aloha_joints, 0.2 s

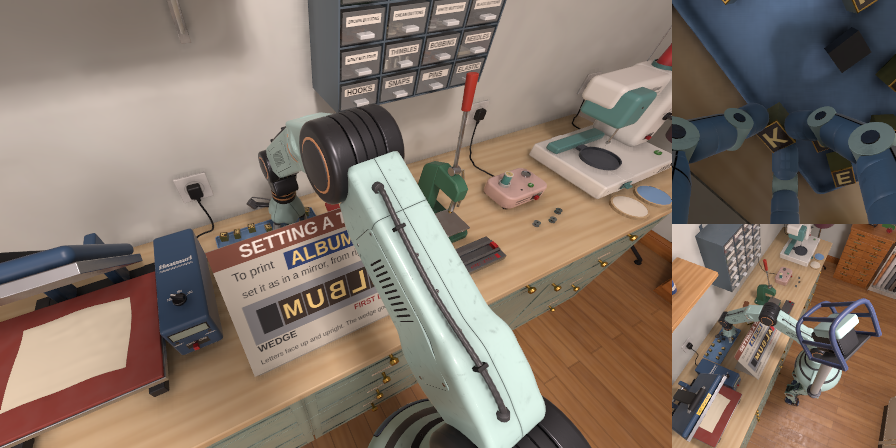R joints -5 50 76 -1 49 66, 608 53 906, 1 0 -100, 50 -87 1, 15, tips 0 -20 146, 9 4 145, -15 9 146. Torso joints 318. Base. Head -25 47. Camera 40 177 1570, 61 -29 -74, -42 -91 0
[-0.087, 0.880, 1.320, -0.011, 0.860, 1.144, 0.11, 0.000, -0.020, 0.146, 0.009, 0.004, 0.145, -0.015, 0.009, 0.146, 0.318, 0.000, 0.000, 0.000, -0.438, 0.829]

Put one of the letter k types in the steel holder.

[-0.058, 0.802, 1.366, 0.003, 0.887, 1.084, 0.00, 0.000, -0.014, 0.144, 0.004, 0.002, 0.143, -0.008, 0.004, 0.143, 0.319, 0.000, 0.000, 0.000, -0.438, 0.828]
